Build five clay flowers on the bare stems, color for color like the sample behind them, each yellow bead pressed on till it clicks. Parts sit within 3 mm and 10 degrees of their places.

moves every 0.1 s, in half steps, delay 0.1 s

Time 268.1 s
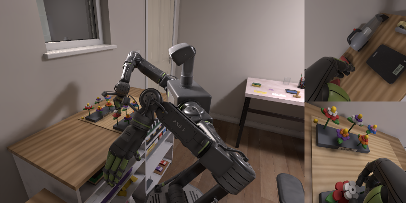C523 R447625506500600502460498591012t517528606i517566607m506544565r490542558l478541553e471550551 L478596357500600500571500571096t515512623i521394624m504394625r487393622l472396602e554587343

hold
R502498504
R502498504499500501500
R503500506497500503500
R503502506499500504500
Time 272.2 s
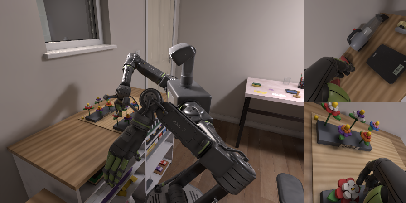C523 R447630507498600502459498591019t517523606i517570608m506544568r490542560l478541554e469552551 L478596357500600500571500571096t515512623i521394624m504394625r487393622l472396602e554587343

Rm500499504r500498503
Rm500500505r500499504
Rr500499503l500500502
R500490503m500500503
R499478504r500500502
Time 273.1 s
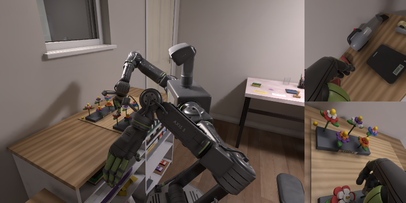C523 R444624509498600501458498591019t517523606i517571608m506543574r490540566l478541558e472550555 L478596357500600500571500571096t515512623i521394624m504394625r487393622l472396602e554587343

R437458573500488500500e533496558
R439460580500486500500
R445462585501484501500
R452464589501484501500l501500501
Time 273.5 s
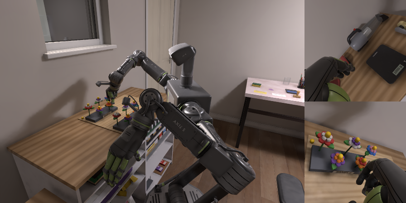C523 R431614524499600501450499587019t517523606i517571608m506543574r490540566l478540559e479550568 L478596357500600500571500571096t515512623i521394624m504394625r487393622l472396602e554587343

R463466595500482500500
R476466598500480500500l501499501e553516569
R496468603500480500500e565520572
R516468603500480500500
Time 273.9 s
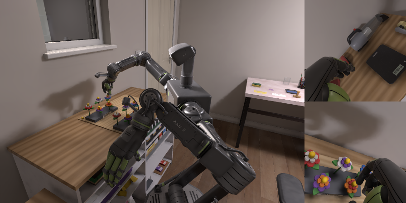C523 R423606546499600501438499578019t517523606i517571608m506543574r490540566l479539560e492555586 L478596357500600500571500571096t515512623i521394624m504394625r487393622l472396602e554587343

R538472596500480500500
R554474589501480501500
R568478580501482501500
R579480571501484499500
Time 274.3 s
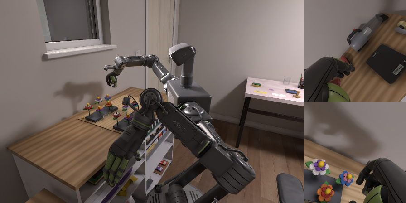C523 R432601567499600500427499568019t517523606i517571608m506543574r490540566l479539560e509567602 L478596357500600500571500571096t515512623i521394624m504394625r487393622l472396602e554587343

R584482562501484499500
R582484555501486499500
R574488544501490499500
R562492533500492497500
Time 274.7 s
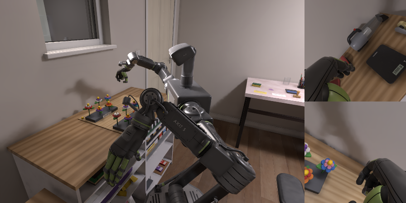C523 R447598578499600500421499561019t517523606i517571608m506543574r490540566l479539560e521581608 L478596357500600500571500571096t515512623i521394624m504394625r487393622l472396602e554587343

R543494521
R526496510501498499500
R510498504501498499500
hold
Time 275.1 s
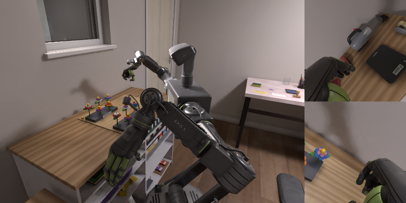C523 R457597584500600500418500558019t517523606i517571608m506543574r490540566l479539560e526590610 L478596357500600500571500571096t515512623i521394624m504394625r487393622l472396602e554587343

hold
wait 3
R499500499
hold
hold
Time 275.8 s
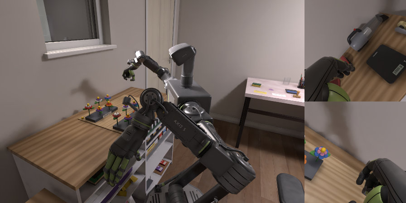C523 R457597584500600501418500557019t517523606i517571608m506543574r490540566l479539560e526591610 L478596357500600500571500571096t515512623i521394624m504394625r487393622l472396602e554587343

hold
B500500498
B500500492
B500500483
B500500474
B500500466
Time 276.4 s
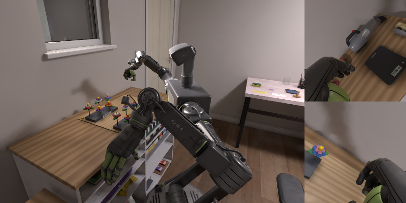C523 R460597586500600501419500559019t517523606i517571608m506543574r490540566l479539560e530591611 L476596359500600500572500569096t515512623i521394624m504394625r487393622l472396602e551587343

B500500458
B500500450
B500500443
B500500437
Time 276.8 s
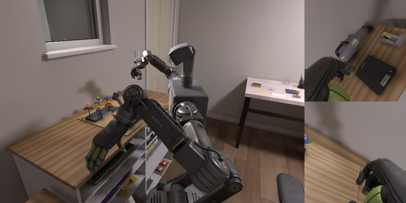C523 R476597598501600500429500570019t517523606i517571608m506543574r490540566l479539560e552591612 L459596371500600500582500558096t515512623i521394624m504394625r487393622l472396602e529587345

B500500431
B500500426
B500500422
B500500420
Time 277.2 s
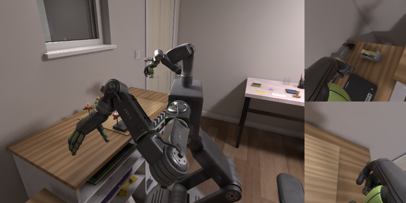C523 R499597609501600500442500582019t517523606i517571608m506543574r490540566l479539560e573591611 L441596389500600500591500542096t515512623i521394624m504394625r487393622l472396602e508587350

B500500418
B500500417
B500500417
B500500418
